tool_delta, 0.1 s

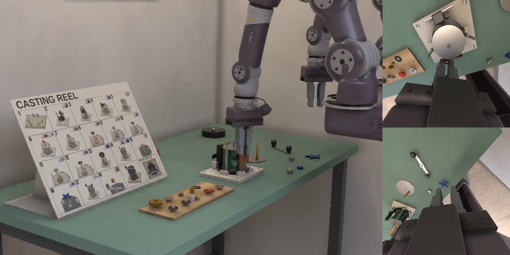R 414 327 1927, 0 100 -1, 98 0 19, 23. L 152 411 1624, -1 100 2, 92 0 38, 10. Base. Camera 1348, 0 21 98, 100 -1 0

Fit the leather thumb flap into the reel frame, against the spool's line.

R500500500 L500500504500500497498 B500500500
